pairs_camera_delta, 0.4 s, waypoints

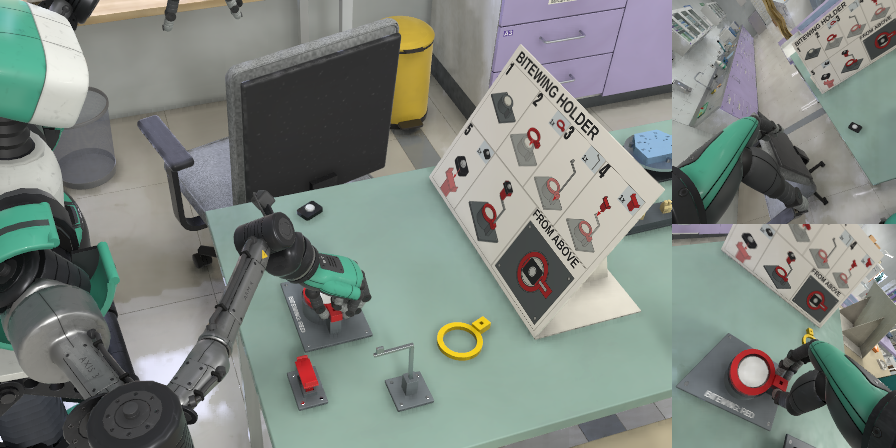R -1 130 1210, -2 73 68, 96 -18 22, 18, tips 14 30 124, 24 62 125, 6 63 125, -10 43 56, -22 42 51. L -220 -341 1311, 0 75 67, -91 27 -31, 96, tips 15 12 123, 21 -106 124, 4 -106 125, -13 -107 122, -28 -104 102. Base. Camera 955, 0 -75 -67

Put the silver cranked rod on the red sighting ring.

R: position x=+0 y=-5 z=-5 grip=+8 thumb thumb_x=+1 thumb_y=-4 thumb_z=+0 index index_x=+0 index_y=+5 index_z=+0 middle middle_x=+0 middle_y=+5 middle_z=+0 ring ring_x=+0 ring_y=-2 ring_z=+6 little little_x=+0 little_y=-1 little_z=+4 | L: position x=+0 y=+0 z=+0 | base forward=+0 left=+0 turn_left=+0.0
